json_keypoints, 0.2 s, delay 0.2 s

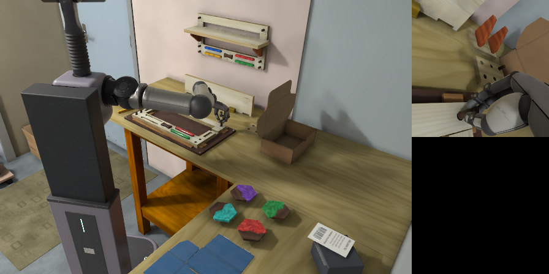R 385 -485 943, -1 -4 -100, 26 -97 4, 3, tips 12 30 104, 20 45 105, 4 47 105, -8 37 47. Base. Camera -1026 -652 1728, 84 14 -53, 17 -98 1
{"arm": {"points": [385.3, -480.0, 1062.6, 381.6, -473.7, 942.2, 387.6, -496.1, 943.1], "thumb": [11.9, 30.1, 104.2], "index": [19.7, 44.8, 105.2], "middle": [4.5, 47.0, 105.0], "ring": [-8.2, 36.5, 47.0]}, "base": [0.0, 0.0, 0.000]}

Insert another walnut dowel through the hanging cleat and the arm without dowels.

{"arm": {"points": [385.0, -480.4, 1055.3, 381.4, -475.5, 935.1, 386.6, -494.8, 935.8], "thumb": [12.6, 40.2, 101.1], "index": [19.1, 40.1, 104.1], "middle": [4.4, 41.4, 102.4], "ring": [-8.2, 36.6, 47.0]}, "base": [0.1, 0.1, 0.000]}
